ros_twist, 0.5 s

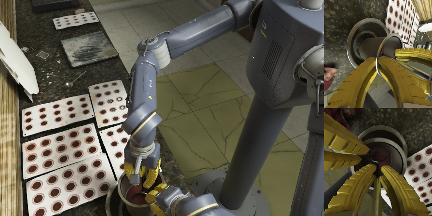R 550 241 963, 5 11 -99, 91 -41 0, 12. L 524 306 958, 35 -57 -74, 39 -63 67, 2. Camera 563 640 1677, -13 -70 -71, -99 17 1

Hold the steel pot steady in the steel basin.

right_twist: {linear: {x: -0.001, y: -0.002, z: -0.041}, angular: {x: 0.00, y: 0.00, z: 0.00}}
right_gripper: {position: 0.008}
left_twist: {linear: {x: 0.000, y: 0.000, z: 0.000}, angular: {x: 0.00, y: 0.00, z: 0.00}}
left_gripper: {position: 0.000}
